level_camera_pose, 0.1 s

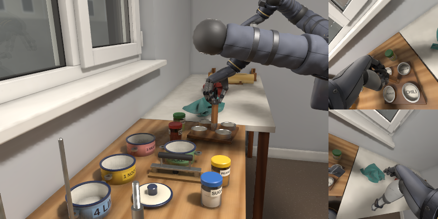R 358 81 1211, 0 100 0, -78 0 62, 96, tips 15 -12 123, 21 106 124, 4 106 125, -13 107 122, -28 104 102. L 193 268 1019, -4 100 -1, 99 4 -13, 16, tips 15 -32 124, 21 -63 126, 2 -64 126, -13 -56 122, -27 -58 109. Camera 413, -1 28 96, 100 3 0
R589520553500600500422500562096t500500500i500500500m500500500r500500500l500500500 L548567505496600499599504487016t500500500i500500500m500500500r500500500l500500500

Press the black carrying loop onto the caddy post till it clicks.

R590520553 L548568505496600499599504487001t502479492i499515495m502509496
